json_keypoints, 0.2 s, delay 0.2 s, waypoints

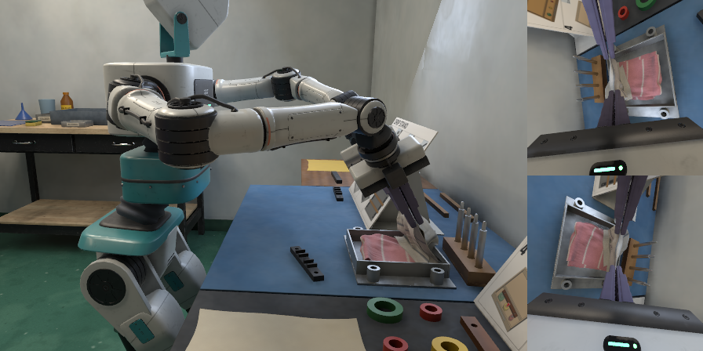R 625 -260 916, 48 33 -81, 86 0 51, 3. L 624 -156 915, 48 -32 -81, -86 -1 -51, 2. Base. Camera 396 -1048 1180, -9 97 -23, 100 9 0
{"right": {"points": [566.8, -299.6, 1013.2, 614.7, -259.7, 910.1, 634.4, -259.6, 921.8]}, "left": {"points": [565.9, -117.4, 1012.7, 614.0, -156.4, 909.3, 633.0, -156.3, 920.5]}, "base": [0.0, 0.0, 0.000]}

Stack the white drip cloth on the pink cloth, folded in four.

{"right": {"points": [534.7, -303.0, 967.5, 573.9, -263.4, 860.5, 595.6, -263.3, 871.3]}, "left": {"points": [533.5, -121.1, 966.8, 573.3, -160.1, 859.8, 594.0, -160.0, 870.0]}}
